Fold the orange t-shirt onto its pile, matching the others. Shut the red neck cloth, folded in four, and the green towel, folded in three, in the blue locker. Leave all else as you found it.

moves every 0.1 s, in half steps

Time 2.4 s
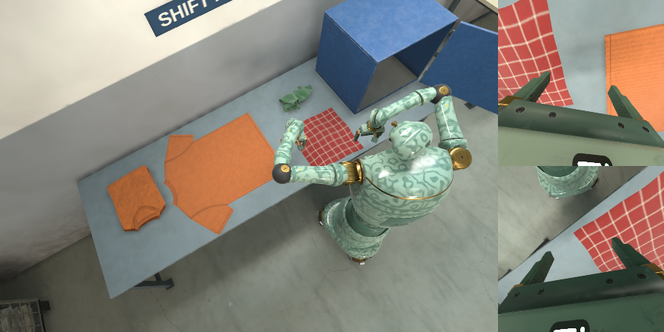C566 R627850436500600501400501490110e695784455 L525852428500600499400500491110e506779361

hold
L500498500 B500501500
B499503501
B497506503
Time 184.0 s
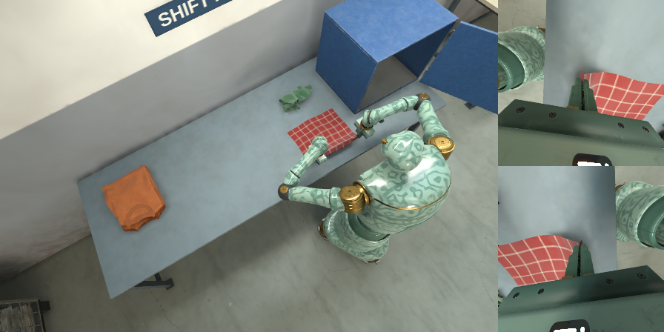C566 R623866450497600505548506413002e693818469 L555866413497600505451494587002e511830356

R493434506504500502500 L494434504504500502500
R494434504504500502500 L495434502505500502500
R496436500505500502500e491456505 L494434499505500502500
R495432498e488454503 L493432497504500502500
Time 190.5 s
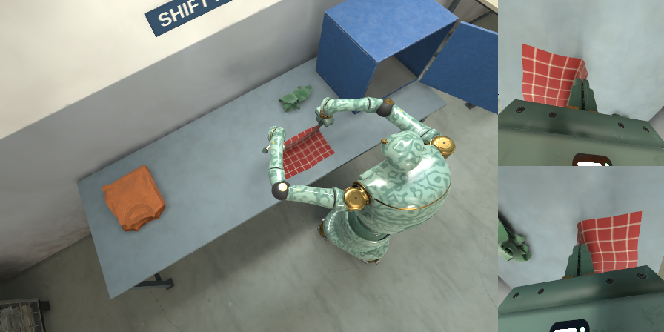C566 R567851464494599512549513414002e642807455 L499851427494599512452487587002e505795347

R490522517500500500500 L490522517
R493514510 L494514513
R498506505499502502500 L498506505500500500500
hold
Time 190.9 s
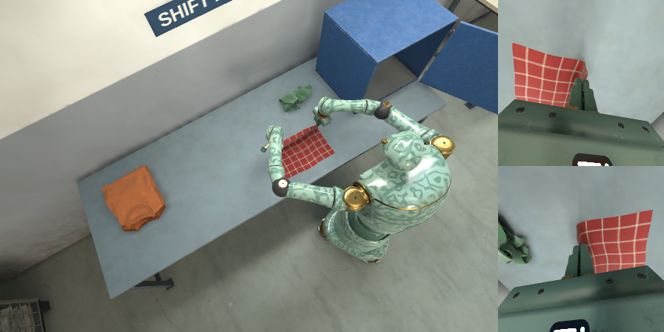C566 R565855467494599511548513413002e640810453 L498855430494599511452488587002e506797351

R502498501500500500500
R501498498
L501498498
hold
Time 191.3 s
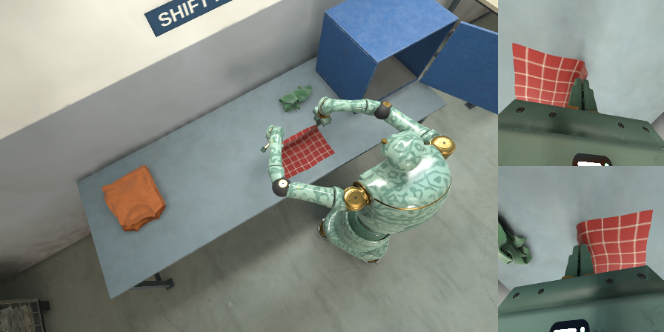C566 R565855467494599511548513413002e640810453 L498855429494599511452488587002e506797351

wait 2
R505502494498500499500 L503502493
R508506486 L508506486498500499500
R515514476496500498500 L513514477496500498500
R521520468495500498500 L518520469496500498500
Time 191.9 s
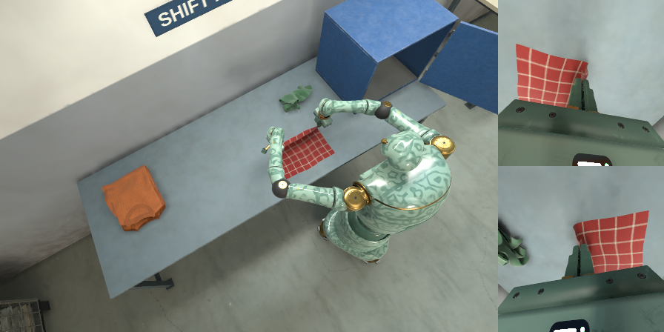C566 R567857464495599510548511413002e642811455 L499857427495599510452489587002e505797349

R524524462495500498500 L521524463495500498500
R524526461495500496500 L522526462495500498500
R524528461494500495500 L521528463495500498500
R524530461493500497500 L520530465495500496500
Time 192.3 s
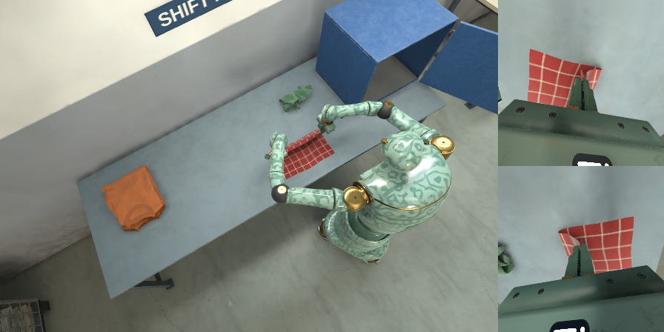C566 R571862457497600507549508413002e646814457 L503862420496600507451492587002e504799343

R524530462495500498500 L520530465495500496500
R523532464495500498500 L520532465495500498500
R523534464 L519534467495500498500
R522536466497500497500 L518536469
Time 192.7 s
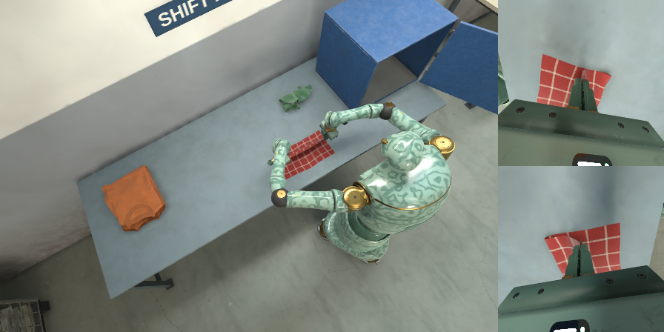C566 R576870449498600503548504413002e649819458 L508870412498600503451497587002e504802339

R521536468495500496500 L518538469496500498500
R518536469495500498500 L516538470496500498500
R517538472 L514536473496500498500
R514536478498500499500 L513534477
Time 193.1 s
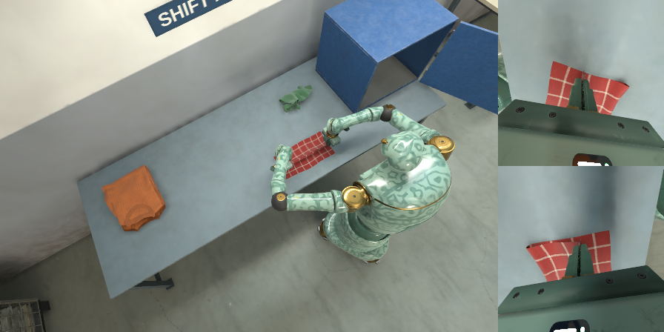C566 R580877443500600500548501413002e651824458 L511877407500600501451499587002e504805336

R509528484 L507528484
R507518490 L505518489
L502508495
hold
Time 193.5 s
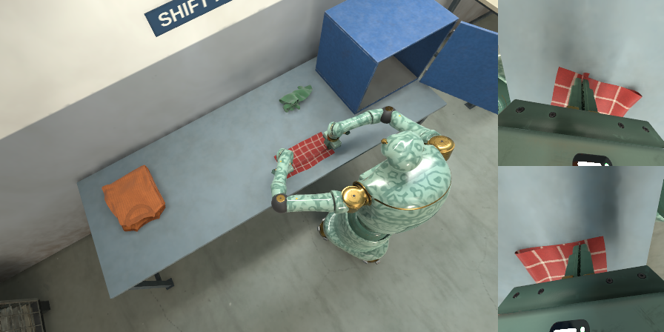C566 R582882440500600500548500413002e652827457 L513882404500600500451500587002e504806334

hold
R500500500
hold
L500500500
hold
R502502501 L501502498
R503502499500500500510 L501502498500500500510
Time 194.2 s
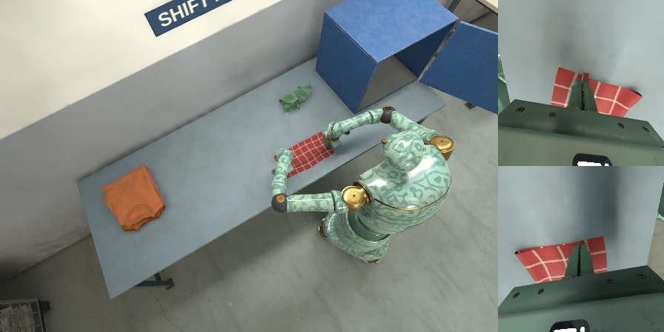C566 R581883440500600500549500413002e652827457 L513883404500600500451500587002e504806334

R504500495500500500506 L502500495500500500506
R503498493500500500506 L503498493500500500506
R503498493 L503498493
R502498495500500500506 L502498495500500500506
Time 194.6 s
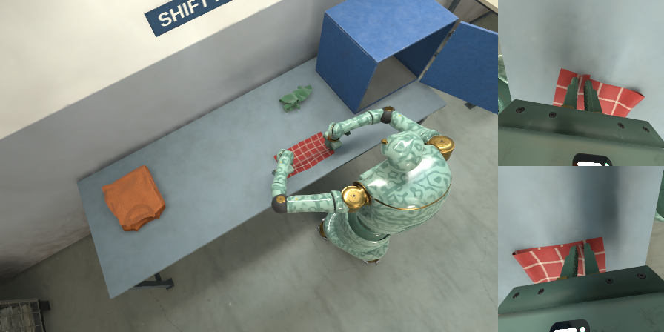C566 R582883439500600500549500413013e652827457 L513883403500600500451500587013e504807333

R504498495 L504498495
R505498494500500500506 L505498494500500500506
L505498494
R502500495500500500506 L503498493500500500506
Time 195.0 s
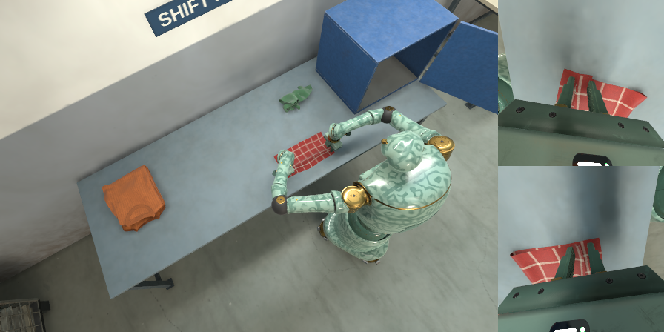C566 R583883438500600500549500413025e653827458 L514883402500600500451500587025e504806332

R503500493 L503498493
R503500493500500500507 L503498493500500500507
R505498494 L505500494
hold
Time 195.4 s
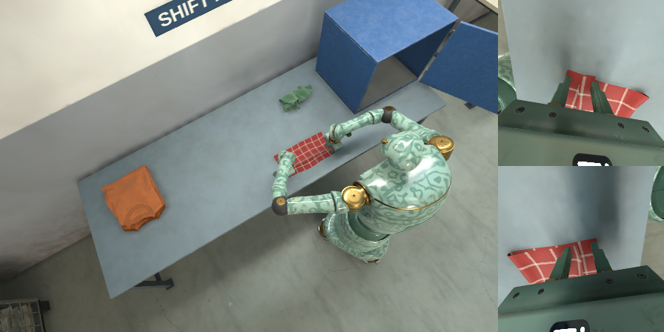C566 R583883437500600500548500413038e653827458 L514883400500600500451500587038e504806331

L501498498
R501498498
hold
hold
hold
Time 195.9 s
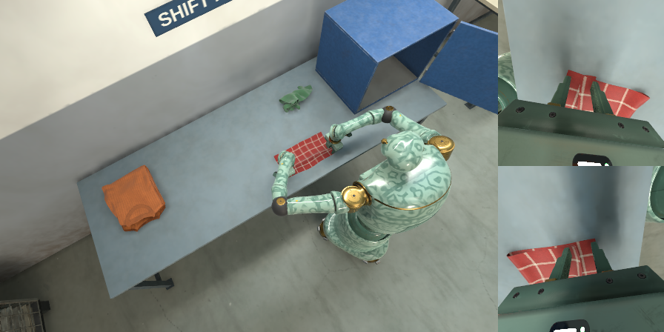C566 R584882436500600500548500413038e653827458 L514883400500600500451500587038e504806331

R500484500 L503484499
R500468500501498498500 L501468498
R503454503501490498500 L500454496499490502500
R504448506500484500500 L497448492497480501500
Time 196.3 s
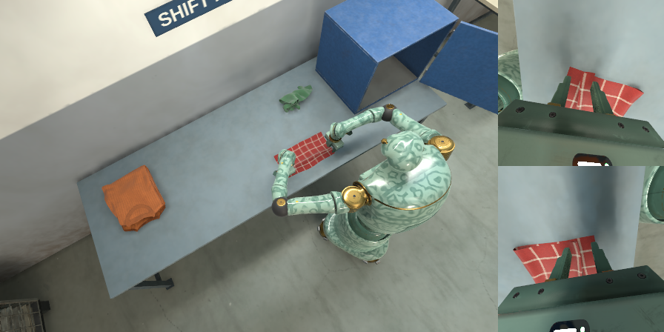C566 R583877437501600500551500414038e652823459 L514877400500600500449500586038e504805330

R509446515500480500500 L491444485498472499500
R512448523500476500500 L487448476500468500500
R516452533500474500500 L479452464500468500500
R519460540500476500500 L475460458500470500500
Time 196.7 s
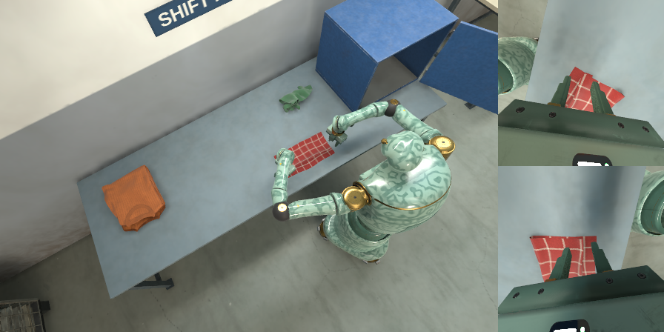C566 R586866442500600500565500424038e655816462 L511866395499600500431499572038e505802323

R518470537500482500500 L480470462498474499500
R514480528500488500500 L485482471498482499500
R508490517500494500500 L490492484500490500500
L496496494
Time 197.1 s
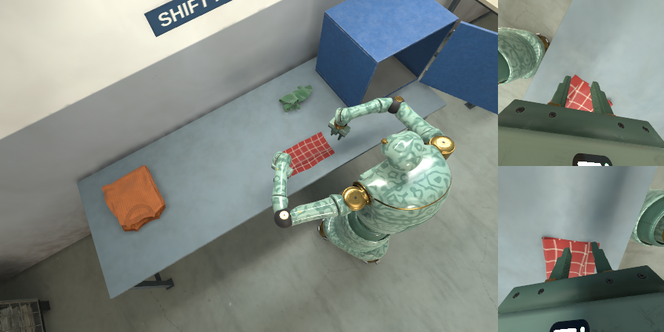C566 R588861448500600500572500431038e659814464 L508862389500600500422500562038e506802316

hold
hold
hold
hold
R500500496500504500500 L502500501500498500500
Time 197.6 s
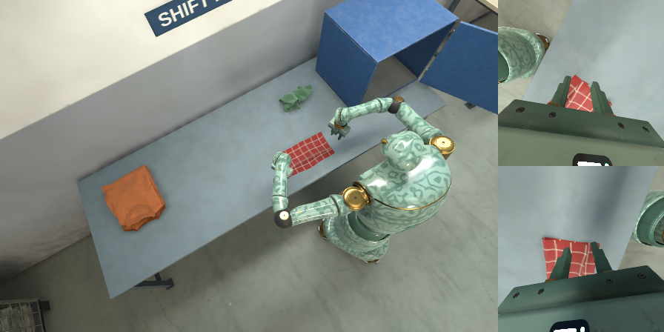C566 R589861448500600500572500431038e659814464 L508861389500600500421500562038e506802316

R501500494501510503500 L504500502503494499500
R500498489500516504500 L505500502505490498500
R500498485500524509500 L507498503507486499500
R500500485500528509500e510508502 L507498503509482500500
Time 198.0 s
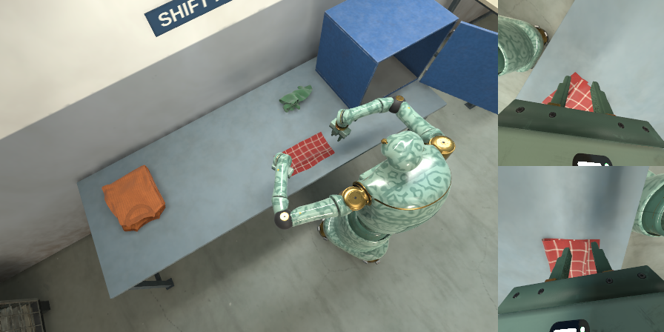C566 R588861445496600501561503421038e660814464 L509861390500600504416498555038e506802315

R500500485500530509500 L507500503509480500500
R498500484500530509500 L509500504509480500500
R499500482500530509500 L509500504509480500500
R498500484500530509500 L509500504510480498500
